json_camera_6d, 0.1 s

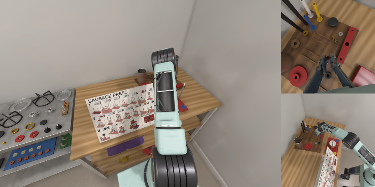R 233 -114 993, 13 45 89, 93 27 -27, 12. Base. Camera 709, 0 -71 -70
{"arm": {"position": [0.233, -0.114, 0.993], "rotation": [0.358, -0.853, 0.380, 0.925, 0.269, -0.266], "gripper": 0.012}, "base": [0.000, 0.000, 0.000]}

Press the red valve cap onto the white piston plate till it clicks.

{"arm": {"position": [0.235, -0.125, 0.939], "rotation": [0.251, -0.867, 0.431, 0.965, 0.188, -0.184], "gripper": 0.007}, "base": [0.000, 0.000, 0.000]}
